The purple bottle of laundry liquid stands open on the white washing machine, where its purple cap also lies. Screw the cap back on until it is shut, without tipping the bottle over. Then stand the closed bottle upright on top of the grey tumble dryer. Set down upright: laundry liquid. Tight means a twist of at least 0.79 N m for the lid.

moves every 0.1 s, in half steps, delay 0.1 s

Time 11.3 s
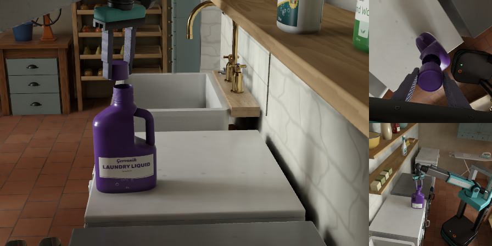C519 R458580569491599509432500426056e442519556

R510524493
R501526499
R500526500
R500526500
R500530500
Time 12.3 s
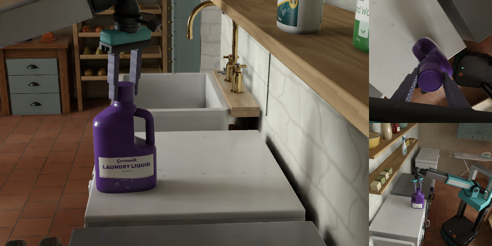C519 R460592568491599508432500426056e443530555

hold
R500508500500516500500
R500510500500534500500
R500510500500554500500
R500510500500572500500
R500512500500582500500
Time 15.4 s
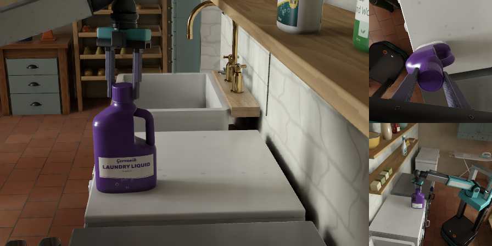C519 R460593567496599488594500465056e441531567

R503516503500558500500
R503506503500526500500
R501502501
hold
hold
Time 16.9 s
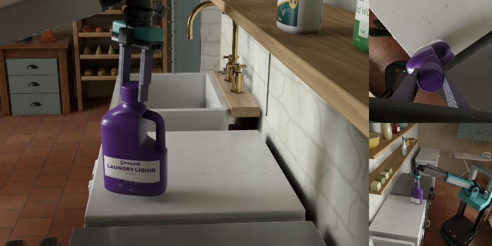C519 R470587544491600502575508434056e454525536

R537498419511494500500
R534498422513494498500
R531500427510496498500
R527504437510496498500
R519516460
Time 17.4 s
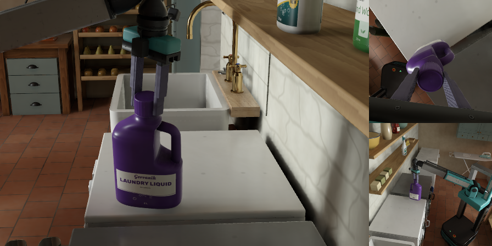C519 R479588522491599511578514438056e462526513

R507524484
R500524500
R500516503
hold
R499504501
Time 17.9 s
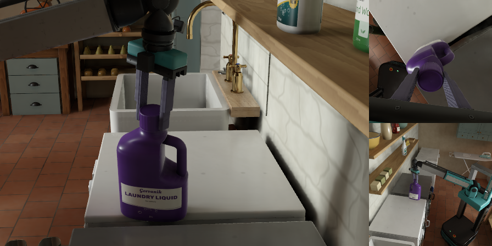C519 R481594519491599512578514439056e463531511

R499504501503500500500
hold
hold
R500510497
R500516489
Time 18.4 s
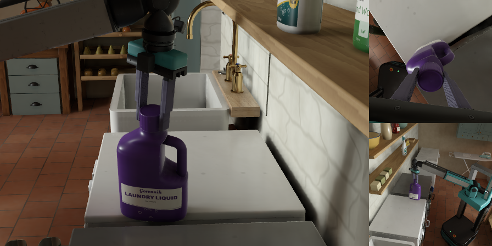C519 R481594518491599512578515439056e463531510

R500524486500504500500
R500528489496508501500
R503528494494516503500
R503530497493524504500
R503528500490528504500
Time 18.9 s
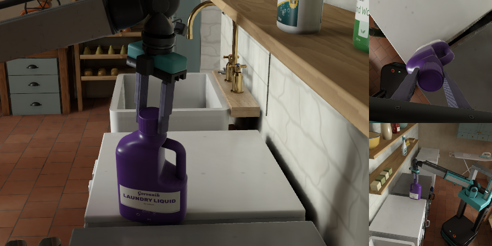C519 R481594515490599514574516435056e464532507

R501528504490528504500
R501528504490530504500
R503528503492530503500
R501528501492526503500
R503528500492520500500
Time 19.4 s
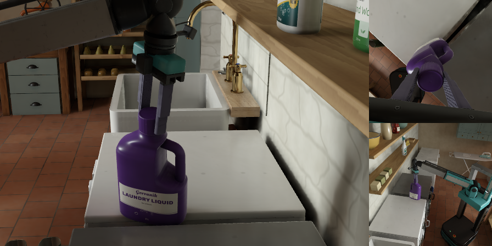C519 R481594516488598513558518421056e466532507

R503528500493514499500
R503528500
hold
hold
R503518503494510497500
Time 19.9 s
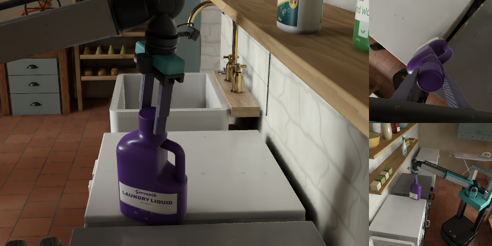C519 R481594516487598514554519418056e466532507

R503508503497510497500
R501488501500508497500
R503466494503502497500
R500452475501496496500
R499454452499490499500
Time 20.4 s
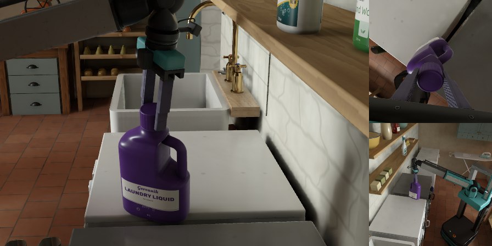C519 R482590515488598514551518416056e466529507

R504474426491484497500
R508492408487480496500
R507500401484478496500
R505500402486478497500
R505500405484478499500
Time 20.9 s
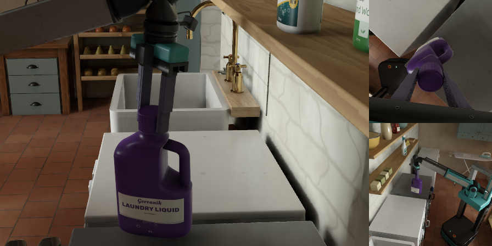C519 R483587493490599501566508425056e466524496

R507502412484480499500
R503514436489486497500
R501526465494492500500
R500528486
R500518497
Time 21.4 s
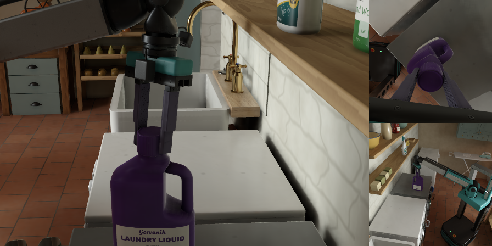C519 R484592475491599490575500434056e466528486

R500508503
hold
hold
hold
R501512499500500500540
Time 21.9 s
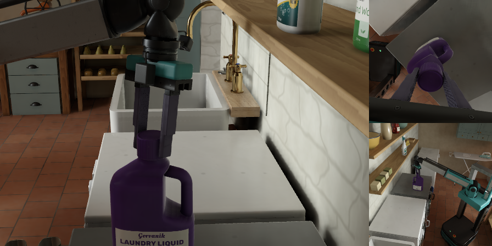C519 R484593475491599490575500434056e466530486

R501512499500500500540
R503512500500500500540
R503512500500500500540
R500506500500500500533
hold
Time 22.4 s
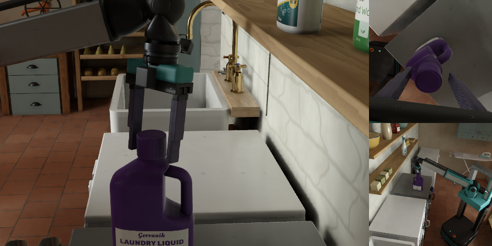C519 R484594475491599490575500434102e466531486

hold
R501494501
R501484501
R500470500
R500456500
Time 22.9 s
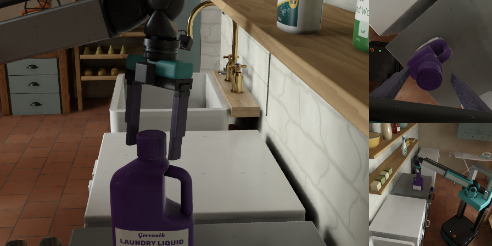C519 R484591475491599490575500434102e466528486

R500440500
R500432500
R500438500
R500448500
R499464501
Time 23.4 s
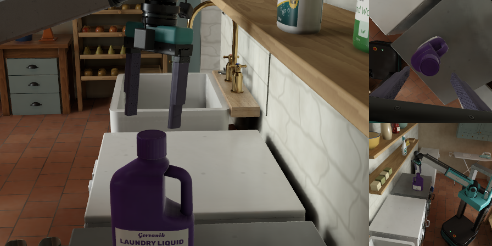C519 R484575475491599490575500434102e466514486

R500478500
hold
R500498500
hold
hold
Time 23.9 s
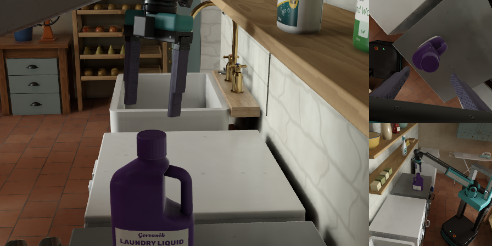C519 R484572475491599490575500434102e467511486

hold
hold
hold
hold
hold
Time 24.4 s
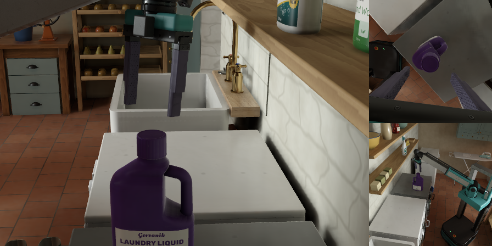C519 R484572475491599490575500434102e467511486

done
